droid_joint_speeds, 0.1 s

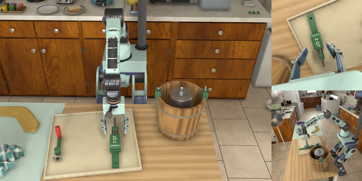R joints 0 46 2 74 -1 60 -3, 632 15 115, 0 0 -100, 8 -100 0, 80. Torso joints 338. Base. Camera 1650 133 1117, -80 -2 -60, -2 100 0

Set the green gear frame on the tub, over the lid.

[0.01, 0.10, 0.00, -0.01, 0.00, -0.08, -0.01, 0.42, -0.002, 0.000, 0.000, 0.00]
